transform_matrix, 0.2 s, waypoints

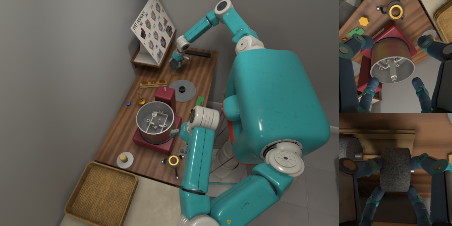R 399 -580 929, 26 -17 -95, 88 44 16, 49, tips 0 -31 122, 32 0 123, 0 31 123, -32 0 122. L 332 149 1219, 25 -11 -96, 18 98 -7, 79, tips 0 47 123, 46 0 123, 0 -46 123, -46 0 123. Base. Camera 343 433 1885, 7 -52 -85, -100 -5 -5
right matrix: -0.393 0.881 0.264 0.399 0.879 0.444 -0.173 -0.580 -0.270 0.164 -0.949 0.929; gripper: 0.049; thumb: 0.000 -0.031 0.122; index: 0.032 0.000 0.123; middle: 0.000 0.031 0.123; ring: -0.032 0.000 0.122
left matrix: -0.952 0.183 0.245 0.332 0.159 0.981 -0.111 0.149 -0.261 -0.067 -0.963 1.219; gripper: 0.079; thumb: 0.000 0.047 0.123; index: 0.046 0.000 0.123; middle: 0.000 -0.046 0.123; ring: -0.046 0.000 0.123
base: 0.000 0.000 0.000

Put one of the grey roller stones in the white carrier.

right matrix: -0.397 0.878 0.266 0.401 0.875 0.450 -0.178 -0.545 -0.275 0.162 -0.948 0.958; gripper: 0.034; thumb: 0.000 0.001 0.103; index: -0.014 0.000 0.090; middle: 0.000 -0.013 0.092; ring: 0.013 0.000 0.090
left matrix: -0.952 0.183 0.245 0.332 0.159 0.981 -0.112 0.150 -0.261 -0.067 -0.963 1.219; thumb: 0.000 0.046 0.124
